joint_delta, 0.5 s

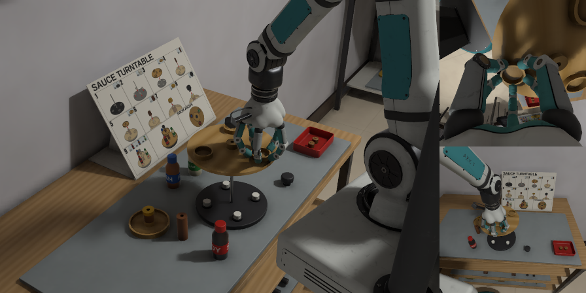R joints 9 10 131 0 39 50, 442 -56 216, 1 0 -100, 52 -86 0, 41, tips 0 -27 145, 26 -8 146, 16 23 146, -17 24 145, -27 -8 146. Torso joints 748. Base. Camera -256 758 931, 60 -58 -55, -70 -72 0

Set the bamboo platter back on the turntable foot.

R501556507503434497485t500527483i462512473m476466472r521465471l538518471 B500500500
